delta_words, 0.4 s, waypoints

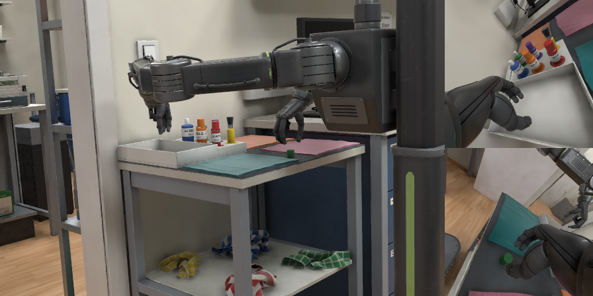R 185 241 1632, 0 100 0, -91 0 -42, 36, tips 13 15 104, 20 64 105, 5 64 105, -8 34 55, -18 33 50. L -183 197 1667, 0 100 0, -20 0 -98, 35, tips 13 -15 104, 20 -63 105, 5 -63 105, -8 -34 55, -18 -33 50. Base. Camera 1095, -1 15 99, 100 5 0

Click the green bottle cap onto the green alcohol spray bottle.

R left 1 down 11 close 1t500500500i500501500m500499500r500500500l500500500 L right 0t500500500i500501500m500500500r500500500l501500499 B500500500
